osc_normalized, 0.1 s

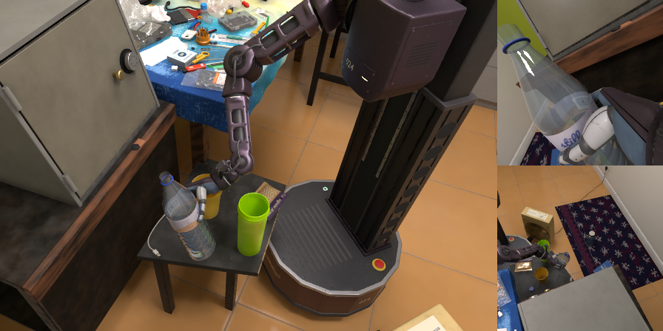R 564 13 195, 63 67 -40, 62 -74 -25, 77, tips 12 -7 103, 17 84 106, 3 81 105, -11 82 103, -23 80 90. Camera 698 609 1041, -31 -60 -73, -92 39 6

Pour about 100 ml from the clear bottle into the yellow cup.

[0.004, 0.006, -0.009, 0.038, 0.057, -0.087, -0.55, 0.000, 0.000, 0.000, 0.000, 0.000, 0.000, 0.000, 0.000, 0.000, 0.000, 0.000, 0.000, 0.000, 0.000, 0.000]
